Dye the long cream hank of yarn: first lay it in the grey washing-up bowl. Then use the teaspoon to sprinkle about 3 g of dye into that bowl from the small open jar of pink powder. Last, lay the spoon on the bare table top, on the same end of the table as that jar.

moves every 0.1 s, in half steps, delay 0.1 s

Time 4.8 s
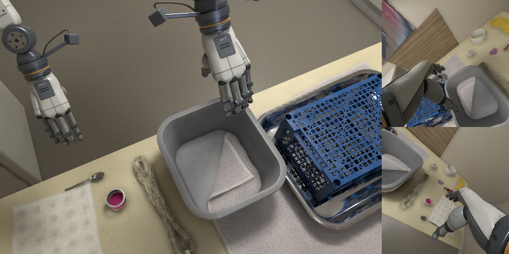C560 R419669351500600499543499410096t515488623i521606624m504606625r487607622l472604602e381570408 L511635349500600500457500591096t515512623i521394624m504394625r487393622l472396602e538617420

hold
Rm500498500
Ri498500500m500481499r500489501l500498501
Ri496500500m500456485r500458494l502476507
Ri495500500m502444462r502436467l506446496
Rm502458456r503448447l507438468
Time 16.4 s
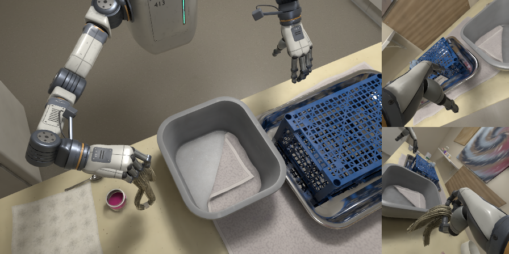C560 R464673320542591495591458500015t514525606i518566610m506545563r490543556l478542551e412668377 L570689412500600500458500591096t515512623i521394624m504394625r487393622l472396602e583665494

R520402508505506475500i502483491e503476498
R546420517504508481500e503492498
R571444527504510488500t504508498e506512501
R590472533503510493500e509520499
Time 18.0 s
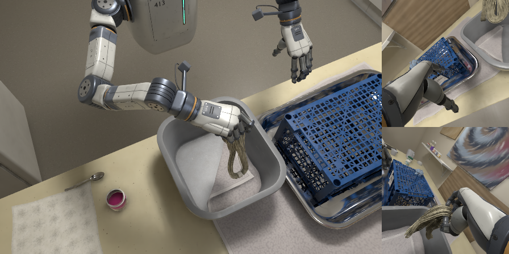C560 R525671341542590490588457479014t512526606i517566610m506545563r490543556l478542551e432672374 L570689412500600500457500591096t515512623i521394624m504394625r487393622l472396602e583665494

R489606498505500525500
R492602503505500525500
R492596506505500525500
R492588510506500523500
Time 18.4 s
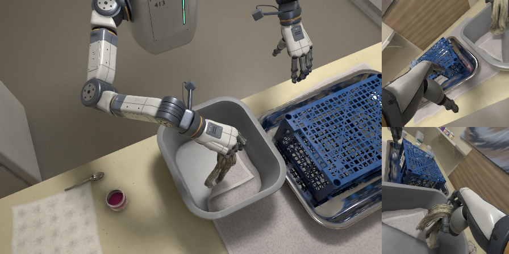C560 R522696341522597495595478477015t513525607i517566609m506545563r490543556l478542551e433678376 L570689412500600500457500591096t515512623i521394624m504394625r487393622l472396602e583665494

R491582516505502521500t505510496
R492572520502502518500
R491570523504500517500i503483493
R490566524503500515500
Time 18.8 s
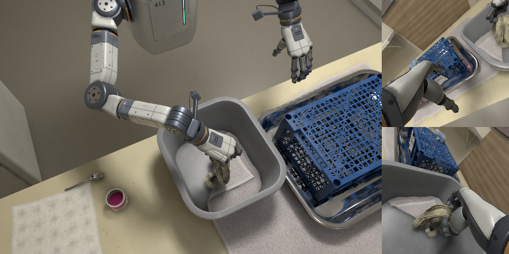C560 R520712345509600497597491476016t513524607i517565609m506545563r490543556l478542551e433682377 L570689412500600500458500591096t515512623i521394624m504394625r487393622l472396602e583665494

R490566524503500515500
R490564524503500515500
R491562523503500515500t504510495i503485493e503510505
R493554522505500514500t504511494i503484493
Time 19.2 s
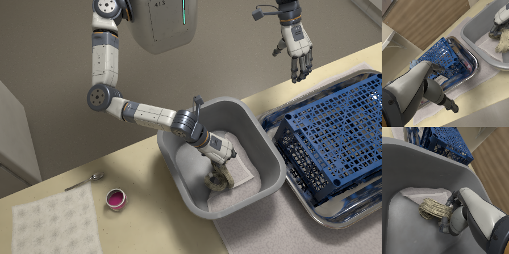C560 R517726350497600500597502477016t513524608i517565609m506545563r490543556l478542551e433687379 L570689412500600500458500591096t515512623i521394624m504394625r487393622l472396602e583665494

R495538513504502509500
R496522508
hold
R500500500
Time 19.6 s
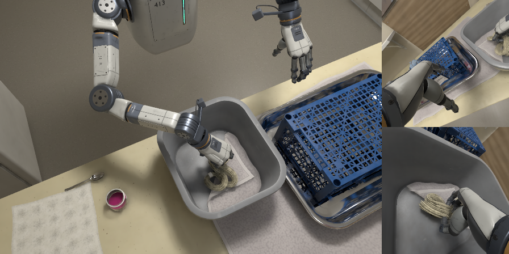C560 R516734353492600502597508476016t513524608i518564609m506545563r490543556l478542551e434688380 L570689412500600500458500591096t515512623i521394624m504394625r487393622l472396602e583665494

hold
hold
hold
Rt504511495i502486494r500500501
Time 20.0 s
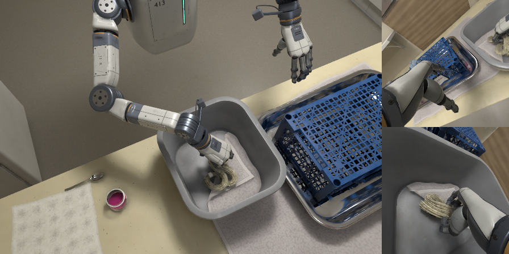C560 R516734353492600502597508476016t513524608i518564609m506545563r490543556l478542551e434688380 L570689412500600500457500591096t515512623i521394624m504394625r487393622l472396602e583665494

Rt503504499i500495499m500499504l501499502
Rt502494502i498510503m500499509r500498506l501498505
Rt501490503i498517504m500500508r500497508
Rt501489502i498517503m500500506r500498507l500499504
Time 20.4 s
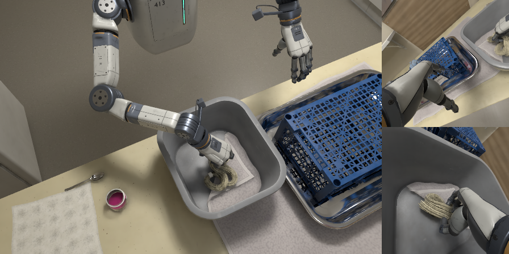C560 R516734353492600502597508476021t514520610i517569610m506543569r490542559l479540554e434688380 L570689412500600500457500591096t515512623i521394624m504394625r487393622l472396602e583665494

Rt500492501m500500504r500499505
Rt501497500i500503500r500500502l500500502
Rt501500500i500499500r500500502
R500496500r500500501l501500502
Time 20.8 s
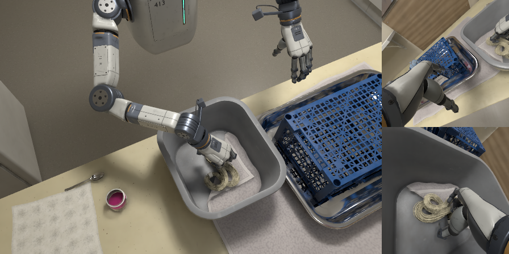C560 R516734353492600502597508476037t515511611i515583613m506544574r490540565l478539558e434688380 L570689412500600500457500591096t515512623i521394624m504394625r487393622l472396602e583665494

R500486500
R500478500
R500474500
R500470500
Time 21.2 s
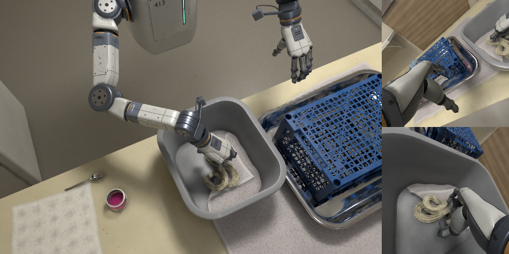C560 R516730353492600502597508476036t515512611i515582613m506544574r490540566l479539559e434687380 L570689412500600500457500591096t515512623i521394624m504394625r487393622l472396602e583665494

R500466500
R500458500
R500442500
R500424500
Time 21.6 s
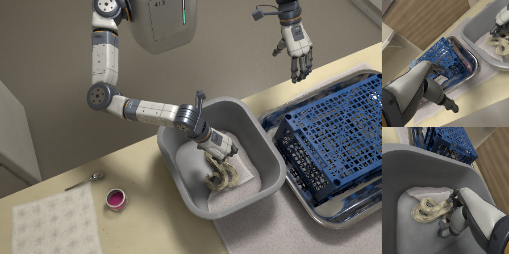C560 R516722353492600502597508476036t515512611i515582613m506544574r490540566l479539559e434684378 L570689412500600500457500591096t515512623i521394624m504394625r487393622l472396602e583665494

R500410500
R500406500
R502408499
R500422500
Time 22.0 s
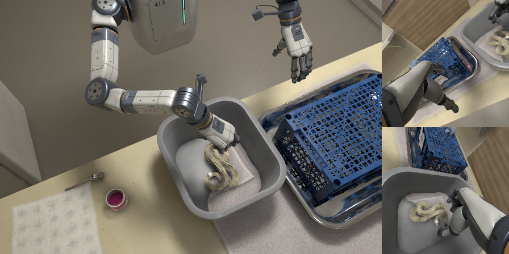C560 R516702353492600502597508476036t515512611i515582613m506544574r490540566l479539559e436676375 L570689412500600500457500591096t515512623i521394624m504394625r487393622l472396602e583665494

R500446500
R500466500498498501500
R500486500
R502498499500500500500
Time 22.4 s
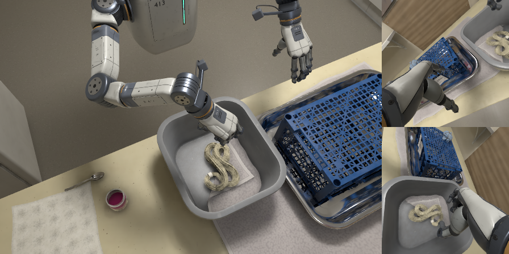C560 R516691353492600501597508477036t515512611i515582613m506544574r490540566l479539559e438670374 L570689412500600500457500591096t515512623i521394624m504394625r487393622l472396602e583665494

hold
R500500500
hold
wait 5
R481502493504504499500t501506495i501493495
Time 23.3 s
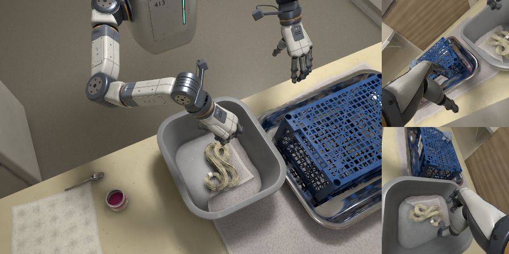C560 R516691353492600502597508476036t515512611i515582613m506544574r490540566l479539559e439669374 L570689412500600500457500591096t515512623i521394624m504394625r487393622l472396602e583665494

R458504485508508497500t502512495i502488495
R433506475511514495500e440508500
R415506468515520494500t501511499i501494499e426508504
R403510464517520496500t501508500i501495500e419510512
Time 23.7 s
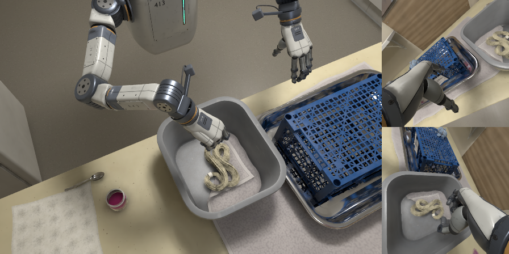C560 R505692349495599509595508469020t517522607i517571608m506544574r490540566l479539559e431671374 L570689412500600500458500591096t515512623i521394624m504394625r487393622l472396602e583665494

R399514465515520497500i500495500
R398518467511520498500t499496499i500498499
R399520469509518499500t499500498i501492497m500500498r500500498l500500499
R398524470508516502500t500500499i500498500m500500501r500500499l500500501
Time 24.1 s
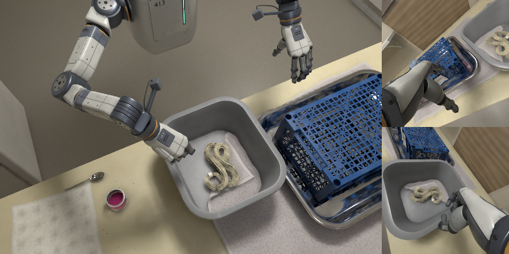C560 R480696342501598520588508454014t517526606i518565607m506544574r490540566l479539559e409673379 L570689412500600500458500591096t515512623i521394624m504394625r487393622l472396602e583665495

R398526470507516503500t501503500m500500501l500500501
R399528472505516504500t501502500i500499500m500500501l500500501
R402528472505516504500t500501500i500501500r500500501
R400528473504516502500
